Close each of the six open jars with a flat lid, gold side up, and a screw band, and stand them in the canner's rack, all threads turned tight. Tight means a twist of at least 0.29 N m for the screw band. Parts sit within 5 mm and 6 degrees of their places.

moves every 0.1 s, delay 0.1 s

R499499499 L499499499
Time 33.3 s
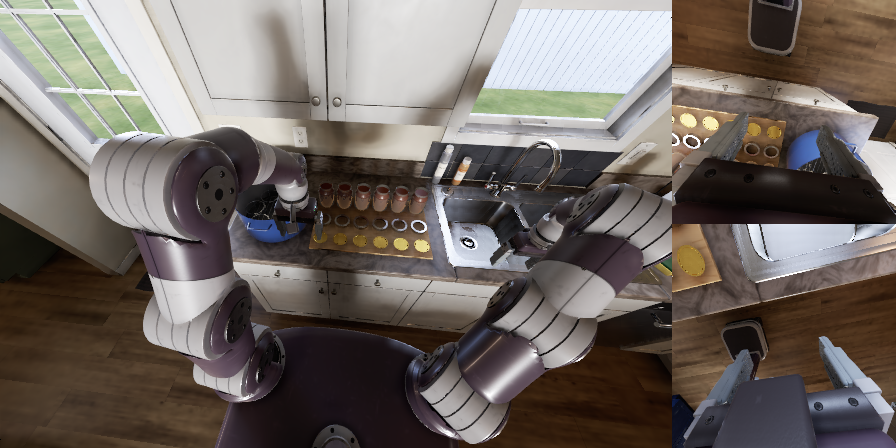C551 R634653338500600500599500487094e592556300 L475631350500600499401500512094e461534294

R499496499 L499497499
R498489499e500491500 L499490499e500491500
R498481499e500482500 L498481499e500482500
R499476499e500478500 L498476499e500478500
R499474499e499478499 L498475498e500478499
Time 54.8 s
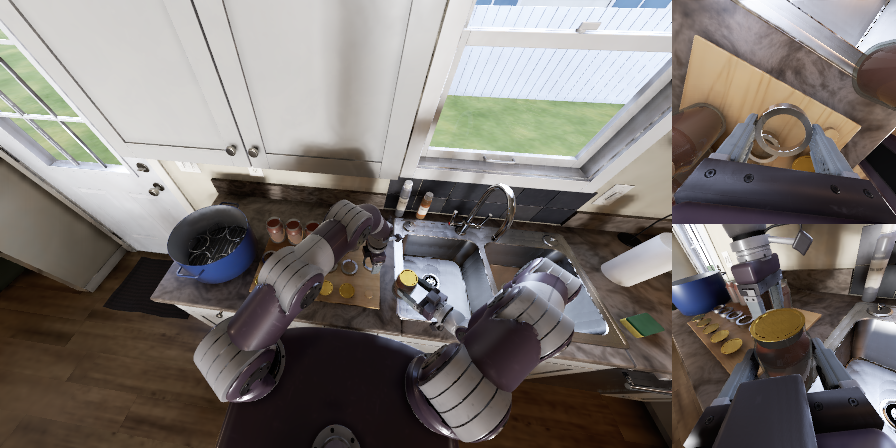C551 R564694340441525577579500561075e611613304 L536700365500600500518500402070e504591329

L504452492
L512464479
L520478466
L524489461
L524496462500500500500
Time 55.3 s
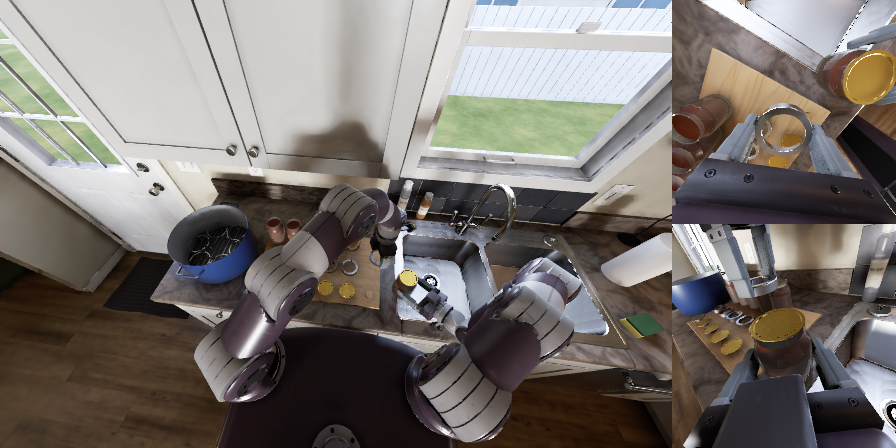C551 R564694340441525577579500561075e611613304 L541680356500600500518500402070e505575320

L518499470
L511499479
L505499489
hold
hold
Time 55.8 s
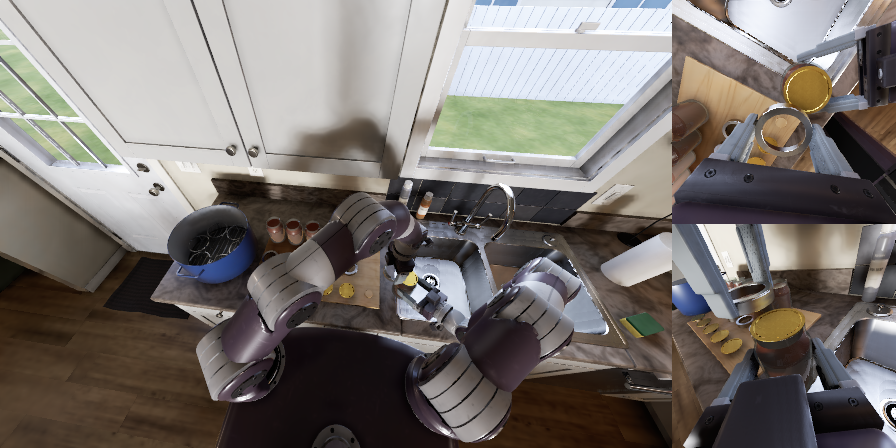C551 R564694341441525577579500561075e610613305 L550679343500600500518500402070e510573313

hold
L509500496
L520500494
L526500493
L527500493
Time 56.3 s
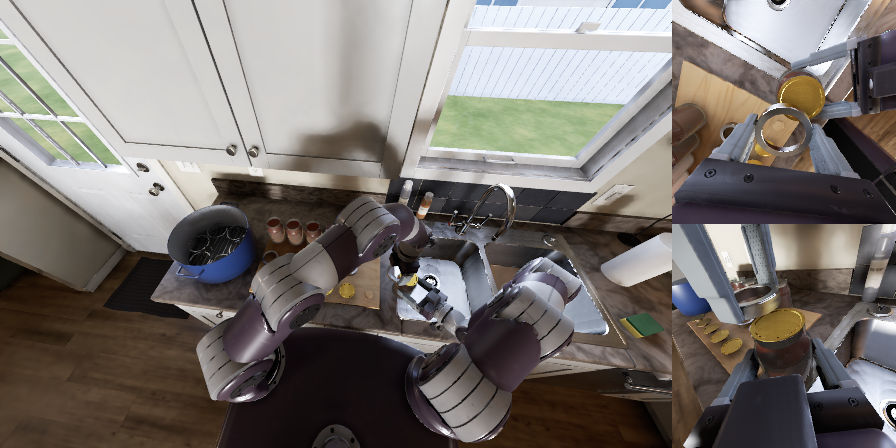C551 R564694341441525577579500561075e611613305 L555679342499600500518500402070e512575312

L518504494
L508507497
L502508498
L499507499
L498506499
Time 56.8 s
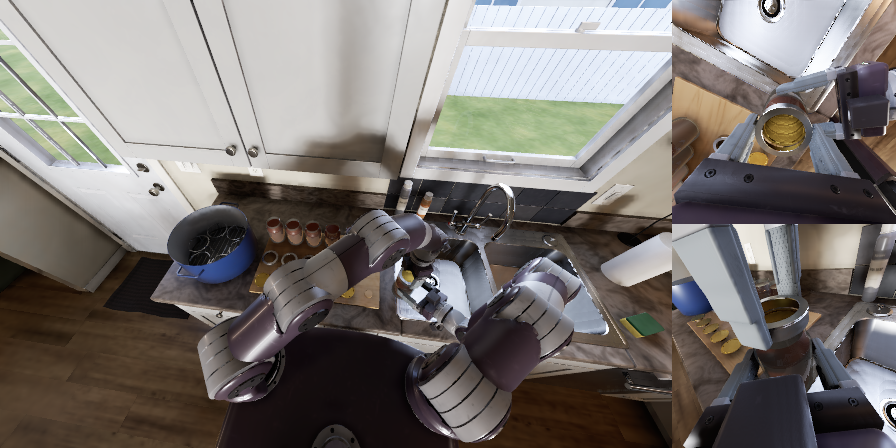C551 R564694341441525577579500561075e610613305 L563682340499600500518500402070e517582311

L499505499
hold
hold
L498500499
hold
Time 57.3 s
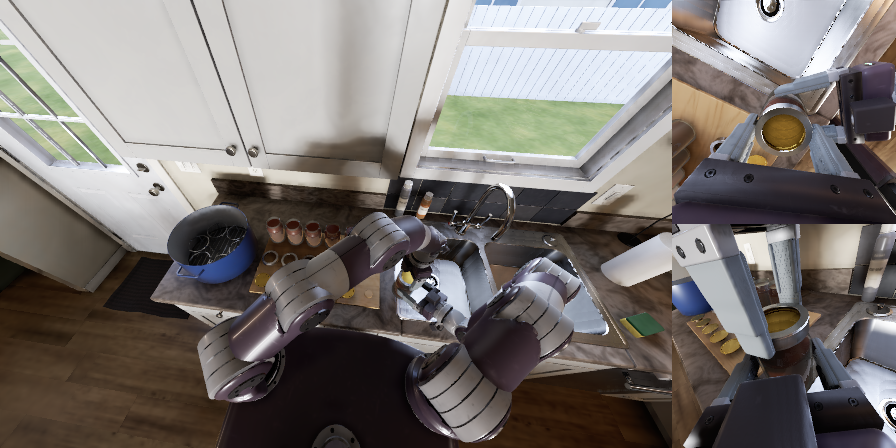C551 R564694341441525577579500561075e610613305 L564684340500600499518499402070e517583311

L498500499501502500500
L498501499501514500500
L498501499501529500500
L498501499501541500500
L498501499501548500500
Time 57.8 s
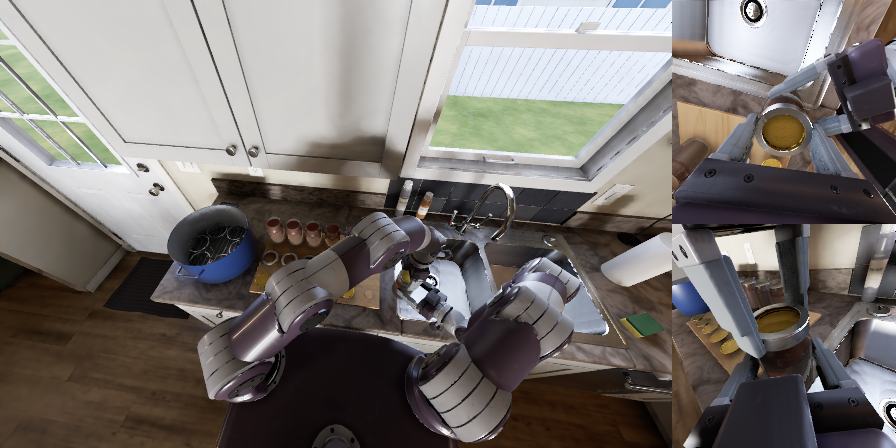C551 R564694341441525577579500561075e610613305 L563685340500600500496500400070e517583311

L498501499501551500500
L498500499501552500500
L498500499501553500500
L498501500501552500500
L498501500500551500500
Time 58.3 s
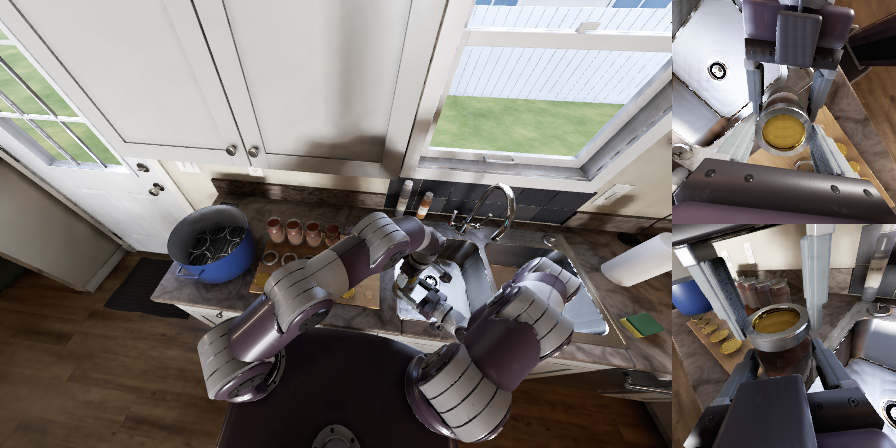C551 R564694341441526577579500561075e610613305 L563685340500600500412500453070e517583311

L498501500500552500500
L498500499501552500500
L498500499501552500500
L498501499501552501500
L498501500501553501500
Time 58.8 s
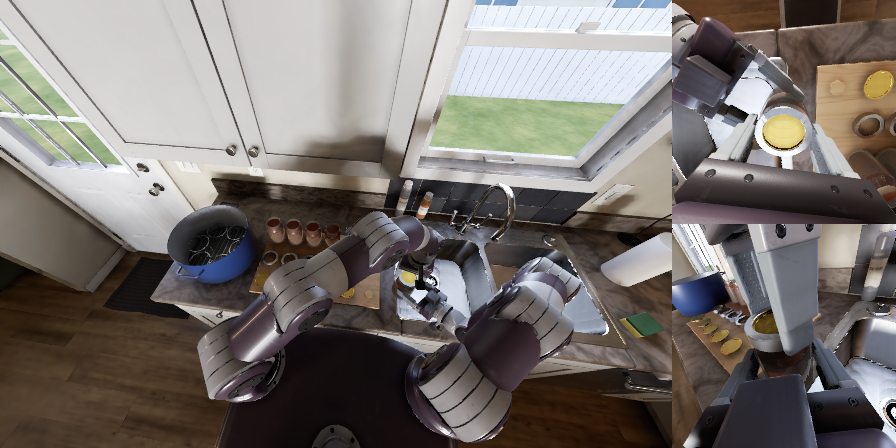C551 R564694341441526577579500561075e610613305 L563685340501600499412501547070e517583311

L498501500501552501500
L498501500501552501500
L499501500501552500500
L499501500501552500500
L499501500502552500500
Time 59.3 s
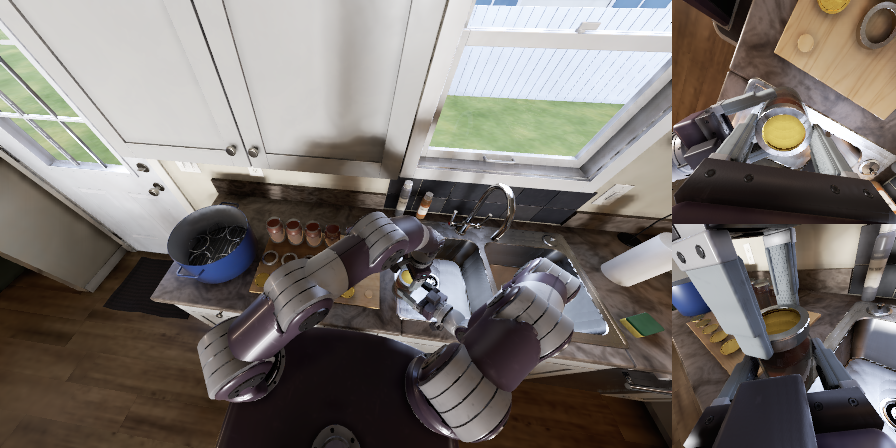C551 R564694341441525577580500561075e610613305 L563685340500600499489501599070e517583311

L499501500502553500500
L499501499501552500500
L499501499501552500500
L499501499501552500500
L499501499501552500500
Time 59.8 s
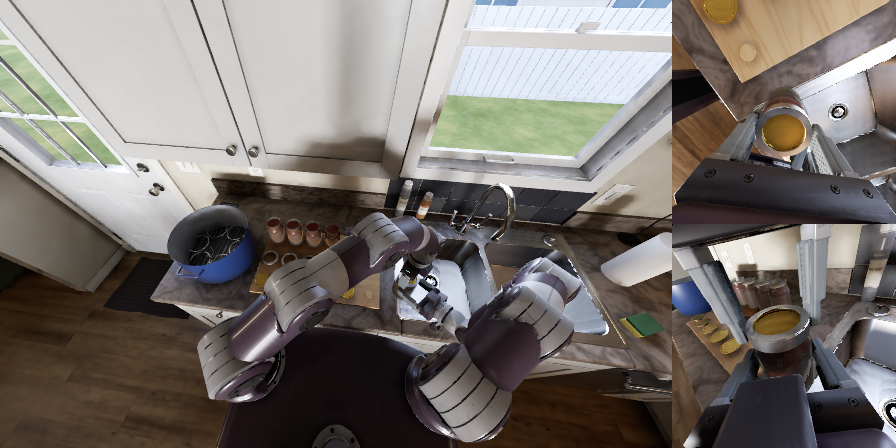C551 R564694341441526577579500561075e610613305 L563685340500600499577501564070e517584311

L499501499501551500500
L499501499501552500500
L499501499501552500500
L499501499500550500500
L499501499500543500500
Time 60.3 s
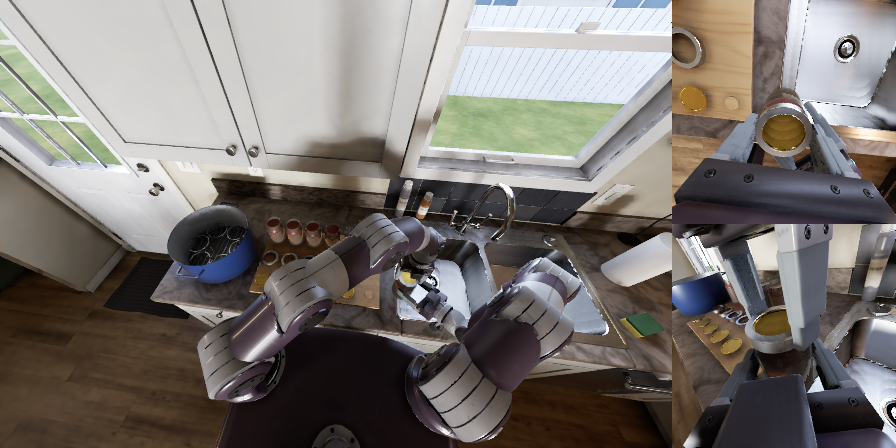C551 R564694341441525577579500561075e610613305 L563685340500600500596500472070e517584311

L498501499500533500500
L498500499501518500500
hold
hold
L498501499500501501510
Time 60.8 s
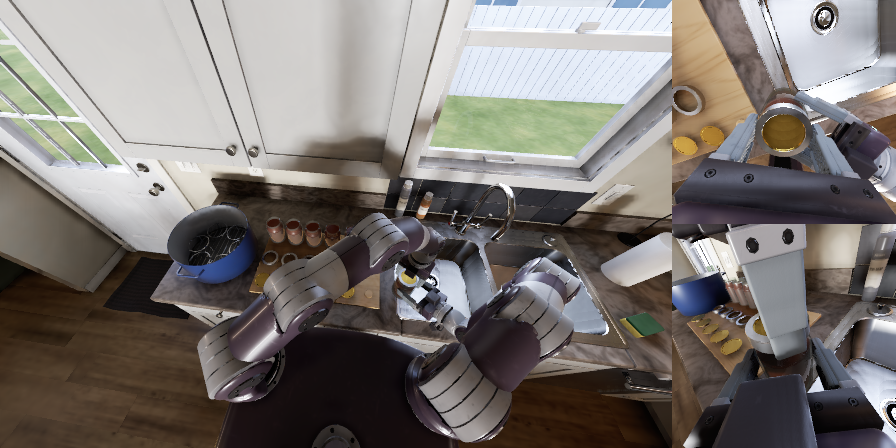C551 R564694341441525577579500561075e610613305 L563685340500600500578500437070e517584311

hold
hold
hold
L499498498501497500500
L499498498500485499500
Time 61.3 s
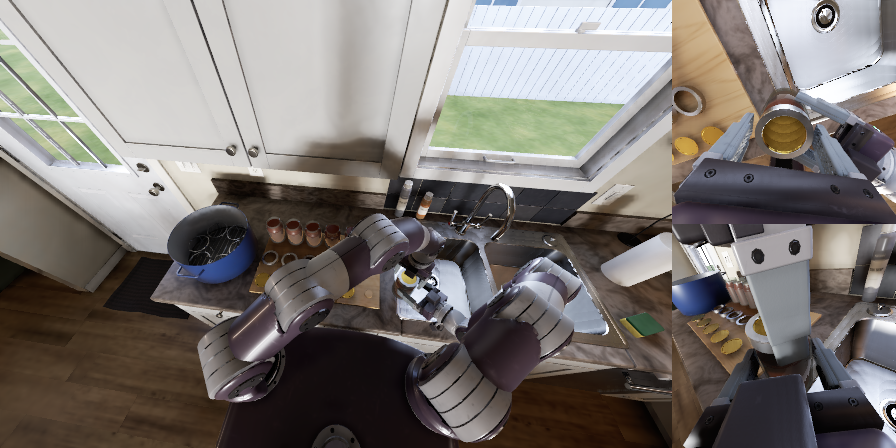C551 R564694341441525577579500561075e610613305 L563686340499600500578500437080e517585311

L498499499500472499500
L498499499500461500500
L499498499500455500500
L499498499500452500500
L498499499500450500500
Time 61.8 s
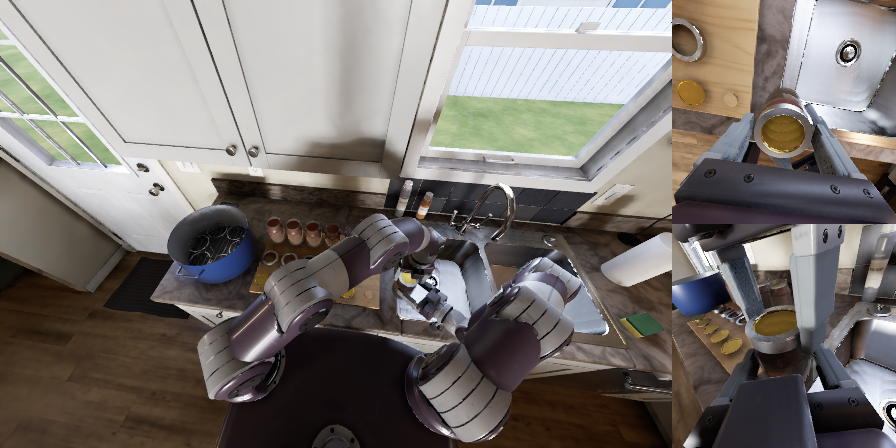C551 R564694341441525577579500561075e610613305 L563686340500600500600500497080e517584311

L498499498500450500500
L498499498500451499500
L498499498500450499500
L498498499500451500500
L499498499500451500500
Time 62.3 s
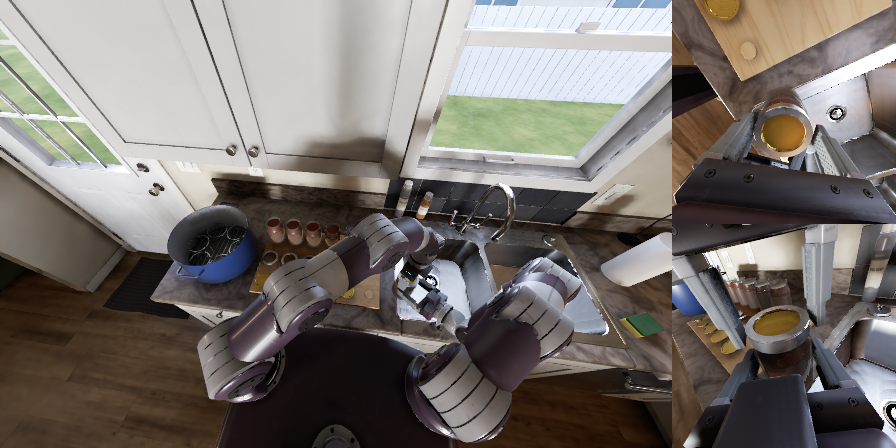C551 R564694341441525577579500561075e610613305 L563686340500600500561500579080e517584311

L499499499500451500500
L499499499500451500500
L498499498500452500500
L498498498500459500500
L498498499500469499497
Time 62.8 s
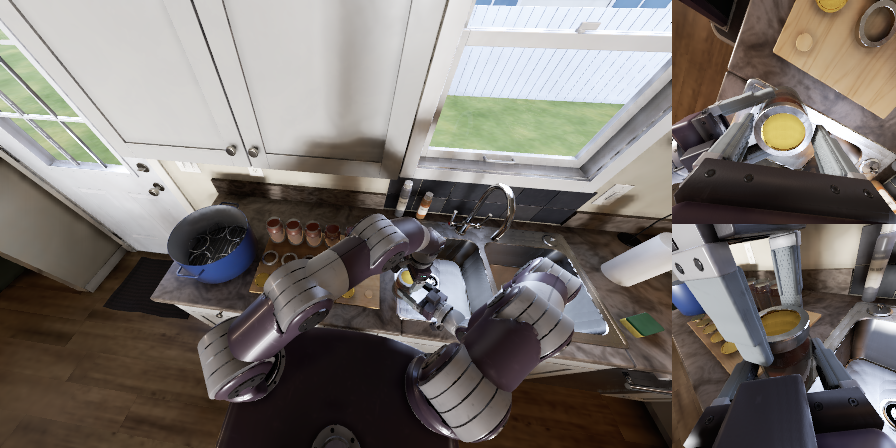C551 R564694341441525577579500561075e610613305 L563686340500600500474500597080e517584311

L499499499500482499500
L499499499500494500471
hold
hold
L498499499
L498499499501503500500
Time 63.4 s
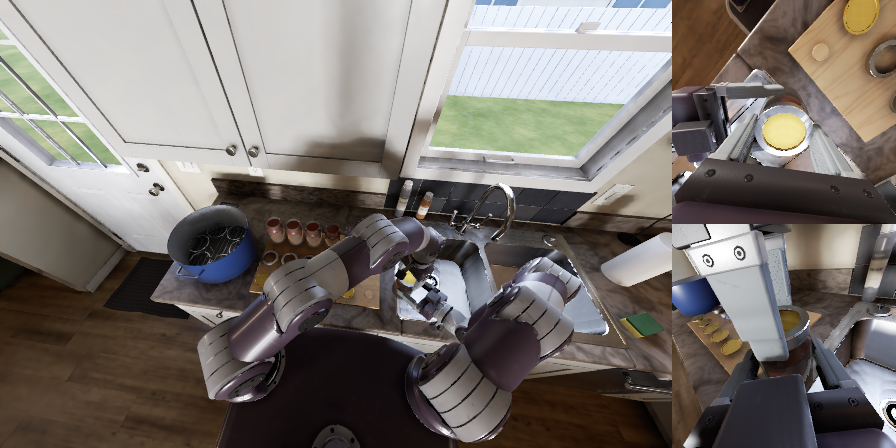C551 R564694341441525577579500561075e610613305 L563686340500600499453500588070e517584311

L498499499501514500500
L498499499500528500500
L498499499500541500500
L498499499501547501500
L498499499501550501500
